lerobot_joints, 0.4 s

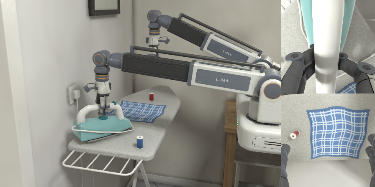R joints 8 113 175 0 -113 -98, 595 -249 1156, 0 0 -100, 0 100 0, 126, tips 0 -75 146, 12 74 147, -12 74 147. L joints -1 96 255 0 -94 137, 734 162 994, 4 1 -100, 72 -70 2, 0, tips 0 6 142, 12 -1 144, -12 -1 144. Torso joints 659. Camera 209 1355 1451, 27 -92 -28, -96 -28 0
{"right_j1.pos": 8.3, "right_j2.pos": 113.0, "right_j3.pos": 175.0, "right_j4.pos": 0.0, "right_j5.pos": -113.0, "right_j6.pos": -98.4, "right_grip.pos": 100, "right_thumb_x.pos": 0.0, "right_thumb_y.pos": -74.9, "right_thumb_z.pos": 145.6, "right_index_x.pos": 11.5, "right_index_y.pos": 73.6, "right_index_z.pos": 146.7, "right_middle_x.pos": -11.5, "right_middle_y.pos": 73.6, "right_middle_z.pos": 146.8, "left_j1.pos": -0.8, "left_j2.pos": 96.1, "left_j3.pos": 254.8, "left_j4.pos": -0.4, "left_j5.pos": -93.6, "left_j6.pos": 136.5, "left_grip.pos": 0, "left_thumb_x.pos": 0.0, "left_thumb_y.pos": 5.9, "left_thumb_z.pos": 142.4, "left_index_x.pos": 11.5, "left_index_y.pos": -0.5, "left_index_z.pos": 143.6, "left_middle_x.pos": -11.5, "left_middle_y.pos": -0.5, "left_middle_z.pos": 143.6, "t1.pos": 659.1}

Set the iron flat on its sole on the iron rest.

{"right_j1.pos": 8.4, "right_j2.pos": 113.1, "right_j3.pos": 174.3, "right_j4.pos": 0.0, "right_j5.pos": -113.0, "right_j6.pos": -98.4, "right_grip.pos": 100, "right_thumb_x.pos": 0.0, "right_thumb_y.pos": -74.9, "right_thumb_z.pos": 145.6, "right_index_x.pos": 11.5, "right_index_y.pos": 73.6, "right_index_z.pos": 146.8, "right_middle_x.pos": -11.5, "right_middle_y.pos": 73.6, "right_middle_z.pos": 146.8, "left_j1.pos": -0.8, "left_j2.pos": 101.7, "left_j3.pos": 263.7, "left_j4.pos": -0.4, "left_j5.pos": -99.0, "left_j6.pos": 136.4, "left_grip.pos": 0, "left_thumb_x.pos": 0.0, "left_thumb_y.pos": -8.8, "left_thumb_z.pos": 134.2, "left_index_x.pos": 11.5, "left_index_y.pos": 9.9, "left_index_z.pos": 138.3, "left_middle_x.pos": -11.5, "left_middle_y.pos": 10.3, "left_middle_z.pos": 137.7, "t1.pos": 659.8}
